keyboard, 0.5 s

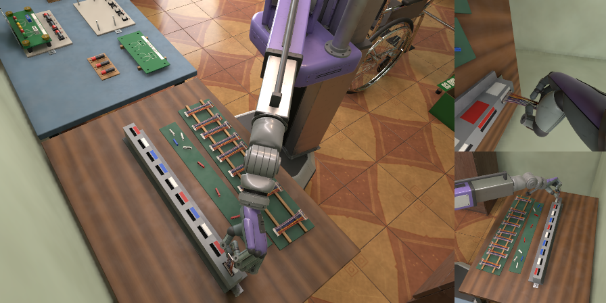R 52 684 193, -66 61 -44, 57 3 -82, 0, tips 17 34 104, 18 62 104, 7 35 81, -8 31 73, -18 32 66. Base. Camera 1593, 6 81 58, 100 -7 0

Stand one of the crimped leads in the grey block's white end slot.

> d1 f19
